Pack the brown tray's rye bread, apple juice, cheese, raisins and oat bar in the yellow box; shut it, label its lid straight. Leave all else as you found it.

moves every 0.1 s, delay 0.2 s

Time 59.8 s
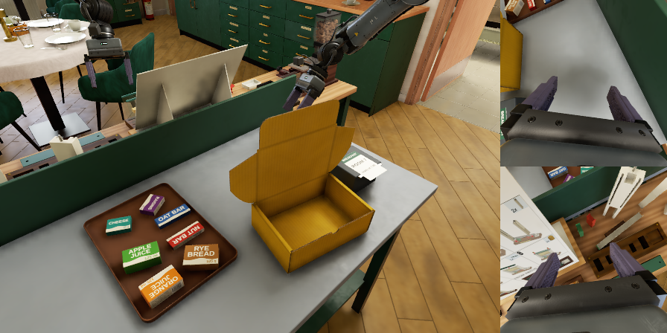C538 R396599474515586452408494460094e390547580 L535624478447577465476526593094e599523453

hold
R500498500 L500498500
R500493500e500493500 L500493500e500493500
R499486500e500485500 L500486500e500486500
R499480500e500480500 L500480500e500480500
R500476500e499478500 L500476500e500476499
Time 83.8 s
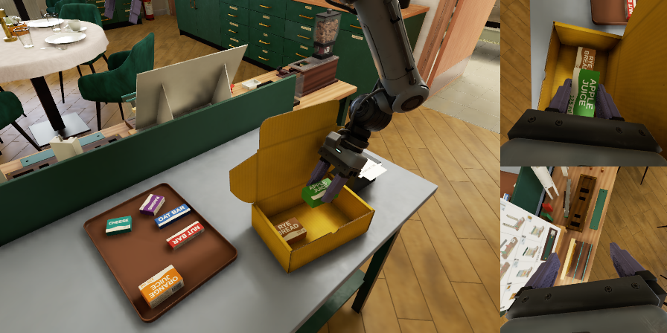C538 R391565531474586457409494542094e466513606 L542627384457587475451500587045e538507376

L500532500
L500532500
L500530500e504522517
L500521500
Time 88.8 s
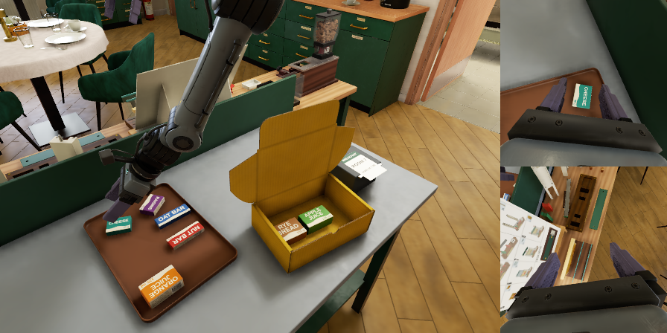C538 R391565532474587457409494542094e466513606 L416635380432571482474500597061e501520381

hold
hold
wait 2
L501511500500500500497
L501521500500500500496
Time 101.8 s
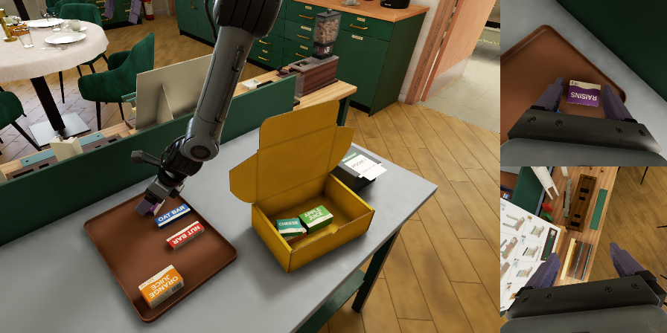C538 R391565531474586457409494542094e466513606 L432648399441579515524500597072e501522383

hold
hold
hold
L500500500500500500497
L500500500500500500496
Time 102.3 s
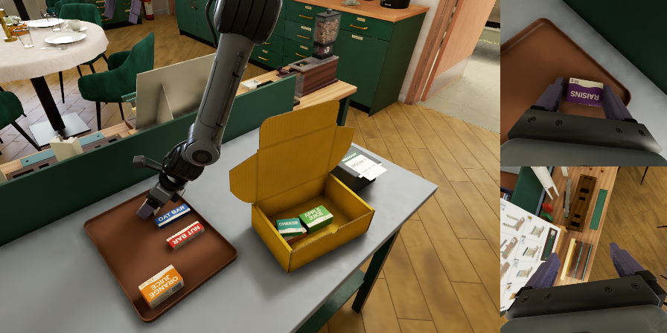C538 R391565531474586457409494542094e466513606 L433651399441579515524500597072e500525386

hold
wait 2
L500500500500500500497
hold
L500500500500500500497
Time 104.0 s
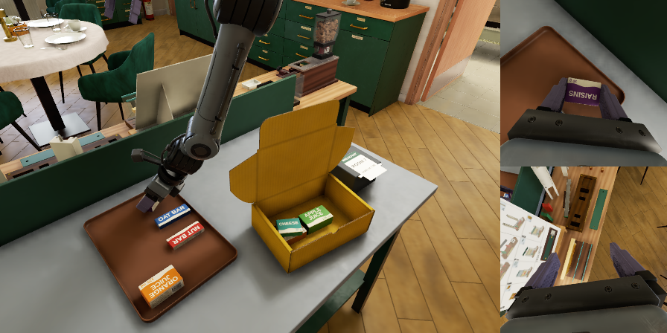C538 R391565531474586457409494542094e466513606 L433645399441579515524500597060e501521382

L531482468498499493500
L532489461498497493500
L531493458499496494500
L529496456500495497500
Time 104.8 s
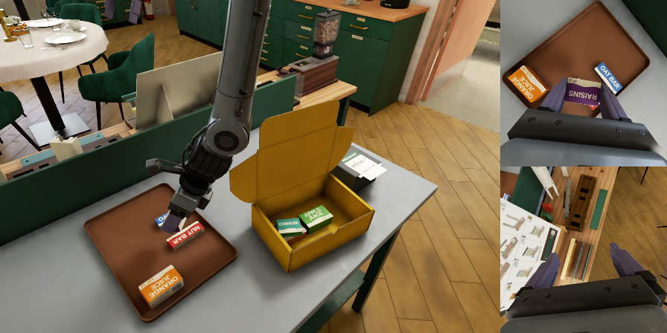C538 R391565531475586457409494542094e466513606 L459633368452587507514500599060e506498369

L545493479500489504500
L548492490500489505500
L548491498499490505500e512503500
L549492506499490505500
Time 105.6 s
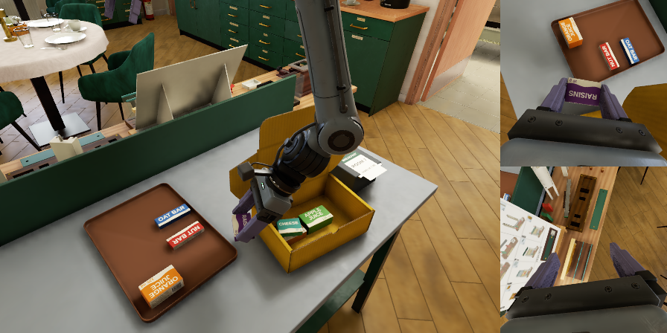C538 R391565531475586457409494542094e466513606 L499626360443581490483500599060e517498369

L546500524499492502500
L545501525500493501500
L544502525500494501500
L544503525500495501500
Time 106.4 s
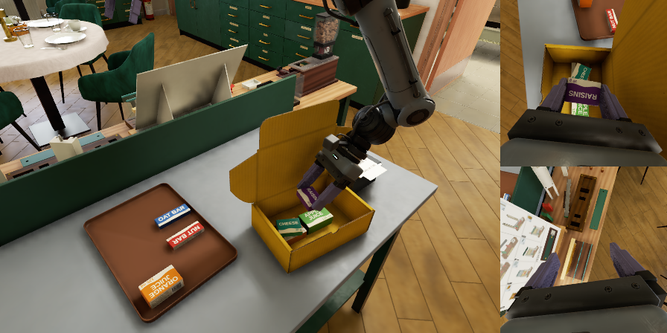C538 R391565531475586457409494542094e466513606 L538627382443579478464500593060e540512379

hold
hold
L500500500
hold
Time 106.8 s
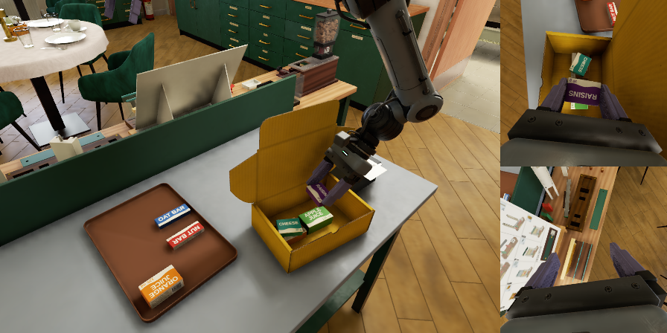C538 R391565531474586457409494542094e466513606 L542627385443579477462500593060e545513382

hold
hold
L500510499
L500522499
L500529501
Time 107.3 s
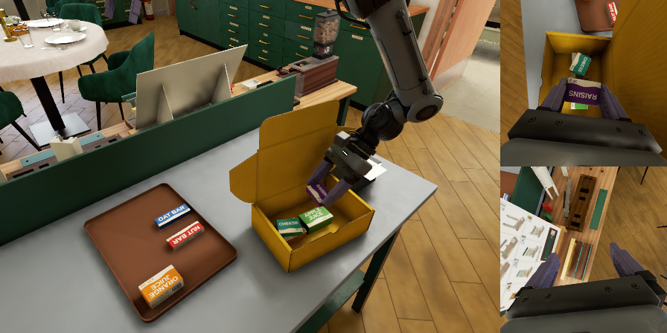C538 R391565531474586457409494542094e466513606 L542627385443579477462500593060e545513382

L500530501
L500523500
L500514500
L500510500
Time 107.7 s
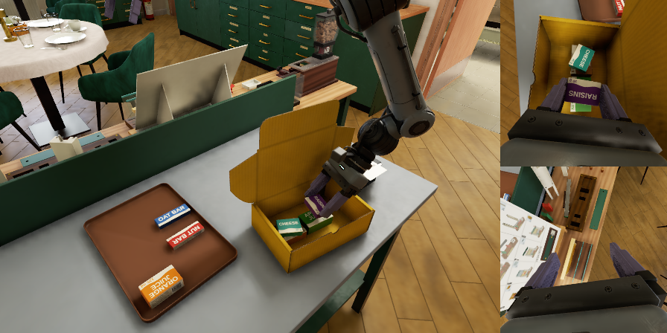C538 R391565531475586457409494542094e466513606 L542639385443579477463500593060e548521389

L500508500
L501505500
hold
hold
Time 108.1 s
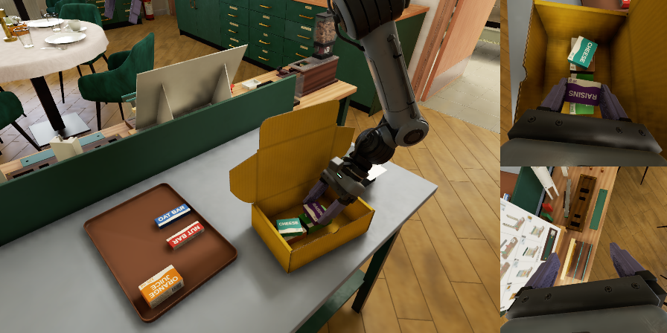C538 R391565531474586457409494542094e466513606 L542644385443579477462500593060e550524393

hold
L500500500
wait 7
L500500500500500500511
hold
hold
hold
hold
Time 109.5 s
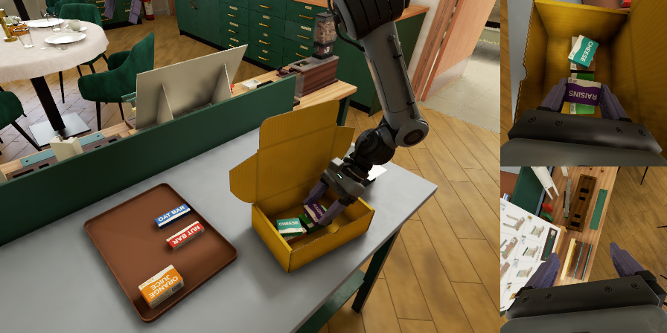C538 R391565531474586457409494542094e466513606 L543644385443579477462500593060e550524393

hold
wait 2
L500487500
L498473500
L493463494500498499500
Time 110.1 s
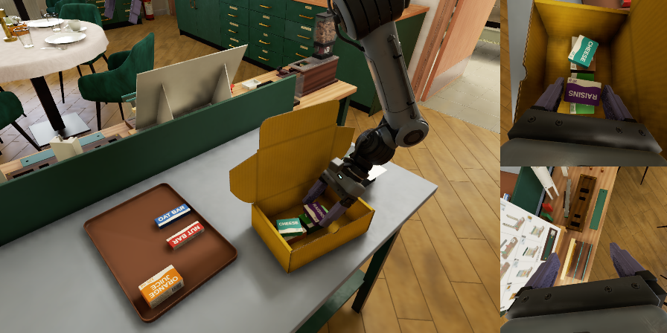C538 R391565531474586457409494542094e466513606 L543644385443579477462500593071e550524393

L485462489501496498500
L473474479501494498500
L461491472501493498500
L454499472501493498500
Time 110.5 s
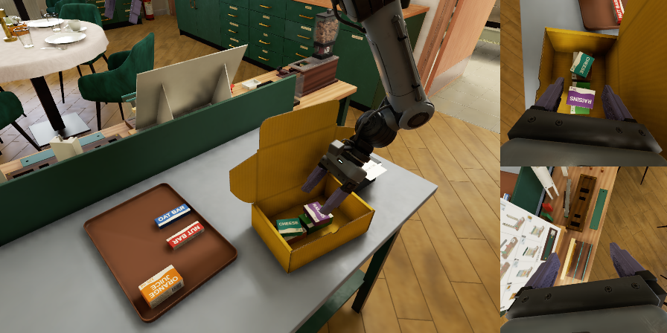C538 R391565531474586457409494542094e466513606 L539630382445580475459500591071e543513381

L452500473501494498500
L453498474501496499500
L454496474
L454495474500498500500
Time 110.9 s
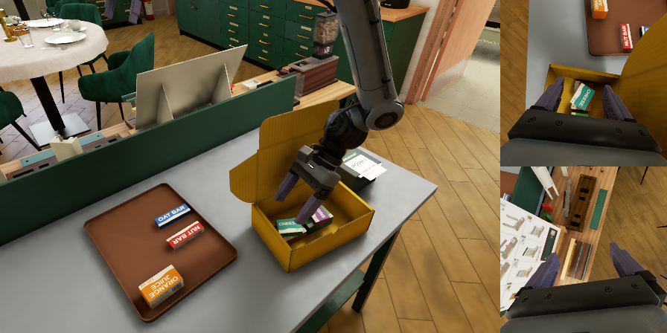C538 R391565531474586457409494542094e466513606 L521627370450582471450501587071e530503372

L453493474
L453492474500498500500
L453491476500497501500
L451492483500496501500
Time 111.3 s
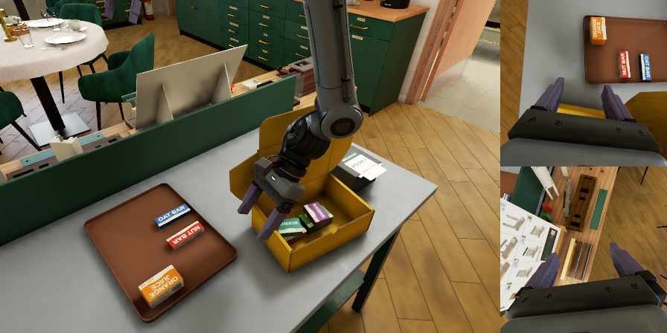C538 R391565531474586457409494542094e466513606 L500625358451582470448500585071e519496368

L449493491500495500500
L450496504499494500500
L453500517499493500500
L460506530499494501500
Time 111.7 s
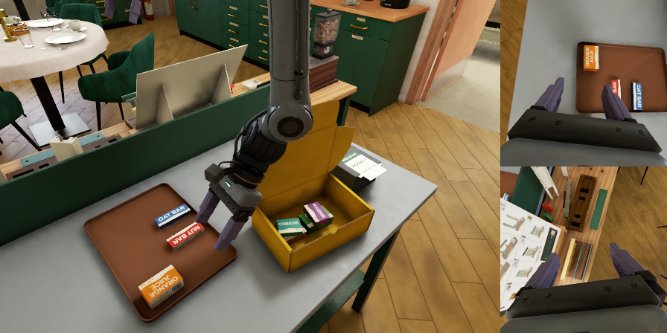C538 R391565531474586457409494542094e466513606 L479622350452581467443500582071e511489366

L466509538499495502500
L474513544498496502500
L477515546497498503500
L482519546496500505500
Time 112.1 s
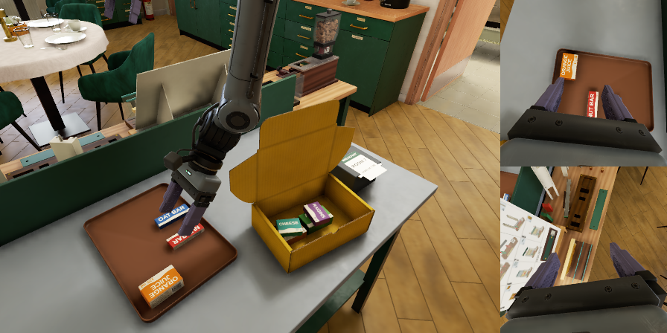C538 R391565531474586457409494542094e466513606 L460624361454580461436500576071e509494368

L485520544495501506500e503547523
L489518536496501506500
L492513525497502505500
L498507512
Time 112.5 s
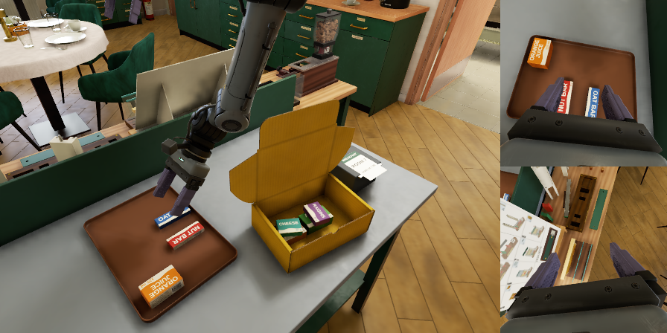C538 R391565531475587457409494542094e466513606 L452631381450575456435501576071e511513376

L499502503499500501500
hold
hold
hold
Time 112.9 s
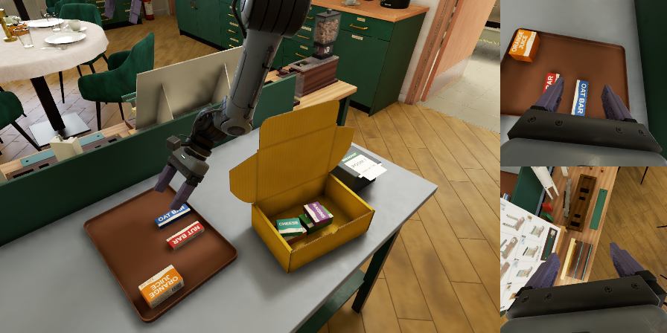C538 R391565531474586457409494542094e466513606 L449635387446571454436500577071e511521381

hold
hold
L500510501500501500497
L500520502500501500496
L501523503
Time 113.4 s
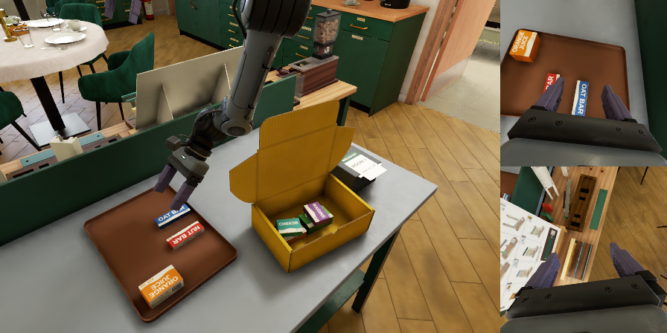C538 R391565531474586457409494542094e466513606 L449635387446571454436500577071e511521381

L500520501
L500517500500500500497
L500515501
L500514501500500500497
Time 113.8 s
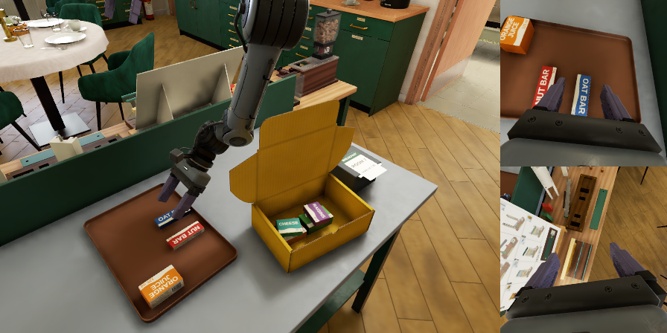C538 R391565531474586457409494542094e466513606 L449645388445571455436500577064e511528387

L500513500
L500508500500500500497
hold
L500500500500500500497
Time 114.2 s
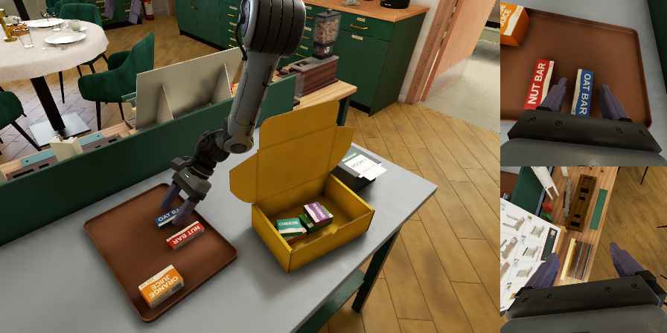C538 R391565531474586457409494542094e466513606 L449651388445571455436500577058e511533391

hold
L500500500500500500497
hold
L500500500500500500497
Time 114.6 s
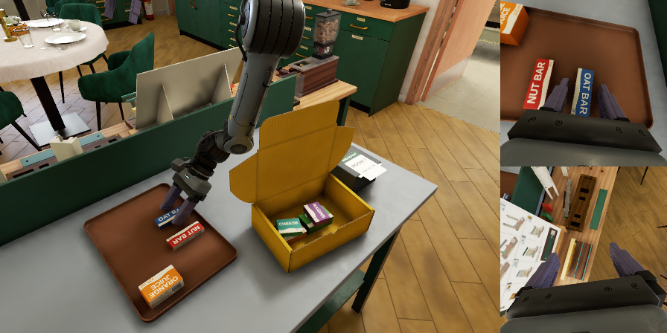C538 R391565531474586457409494542094e466513606 L449651388445570455436500577052e511534392

hold
L500500500500500500497
hold
L500500500500500500497
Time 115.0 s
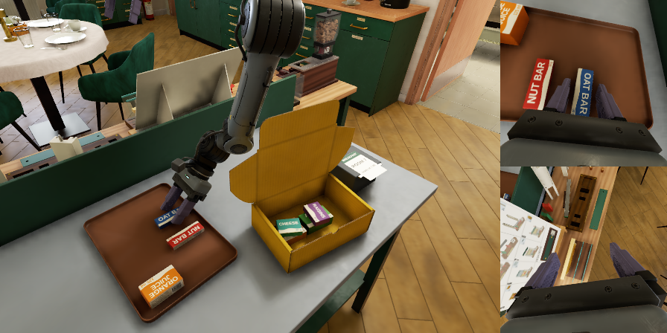C538 R391565531474586457409494542094e466513606 L449651388445570455436500577046e511534392

hold
L500500500500500500497
hold
L500500500500500500497
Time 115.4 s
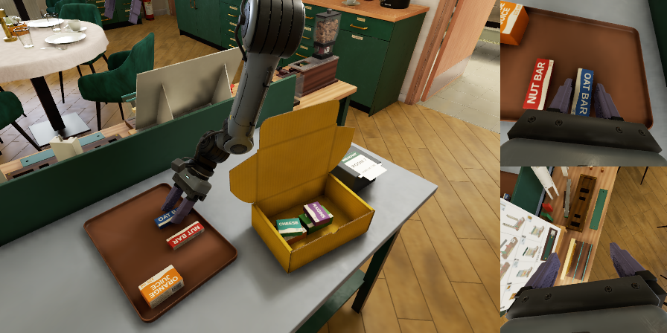C538 R391565531474586457409494542094e466513606 L449651388445570455436500577040e511534392

hold
L500500500500500500497
hold
L500500500500500500497
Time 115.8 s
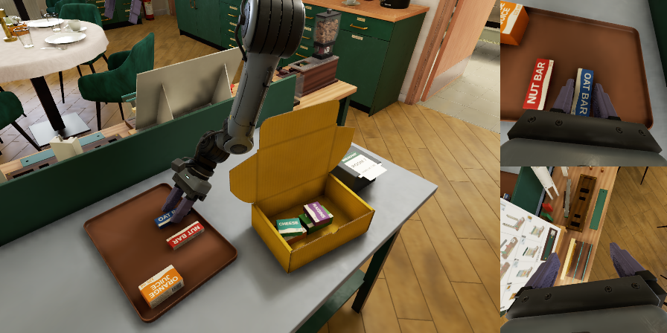C538 R391565531474586457409494542094e466513606 L449651388445570455436500577034e511534392

hold
L500500500500500500497
hold
hold
hold
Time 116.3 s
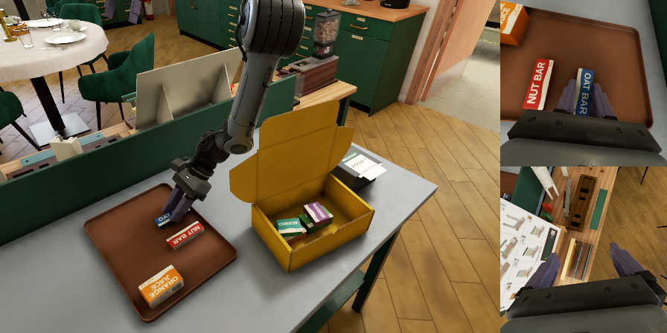C538 R391565531474586457409494542094e466513606 L449651388445570455436500577030e511534392

hold
L500489500
L500477499
L498470491502502498500
L497469485503505495500
L496470473504508494500
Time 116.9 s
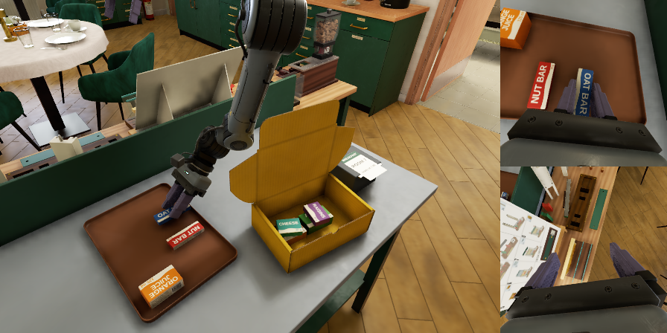C538 R391565532474586457409494542094e466513606 L449646388445570455436500577030e511530388

L498475464505512493500
L504477459504515493500
L511478460503516495500
L518483466502517498500
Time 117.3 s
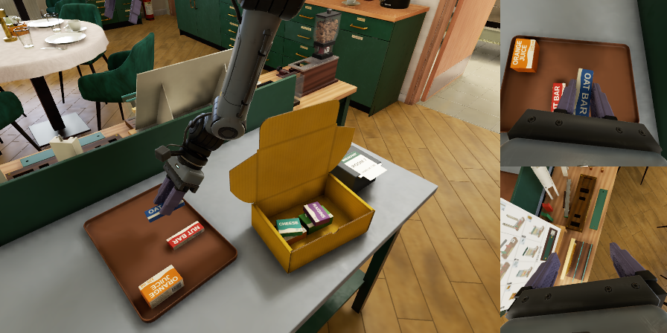C538 R391565531474586457409494542094e466513606 L448634377447577466446500584030e509511374

L522487471500517500500
L526491478500517501500
L528494483500518501500
L531496488499518502500
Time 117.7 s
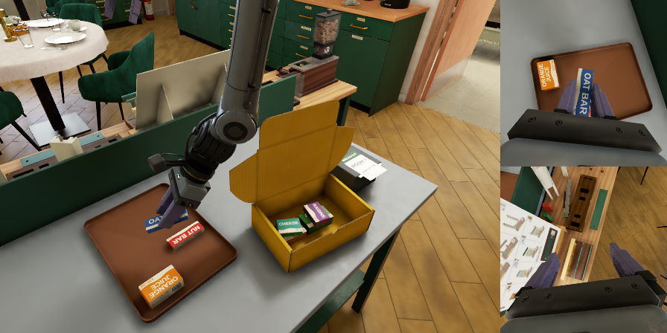C538 R391565531475586457409494542094e466513606 L456626362444581482469500595030e508495368

L532498493499517503500
L535501498500517502500
L537501500500517502500
L540501504501517503500
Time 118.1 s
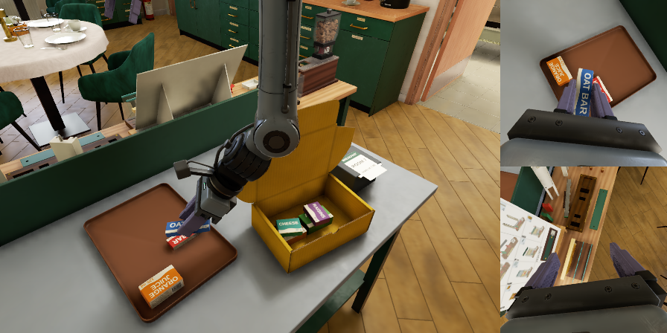C538 R391565531475586457409494542094e466513606 L469624357439579497495500600030e512494368

L543501509501518503500
L545501514500517503500
L547500517501516503500
L548500520501514502500
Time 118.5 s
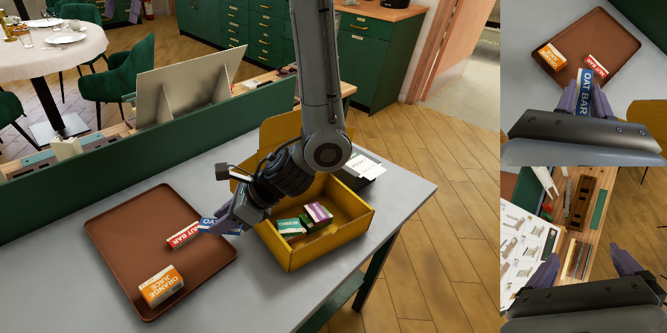C538 R391565531475586457409494542094e466513606 L487624359437577514522500597030e518500369

L547500521501511502500
L546502523502509503500
L544506522502508503500
L535507518501505503500
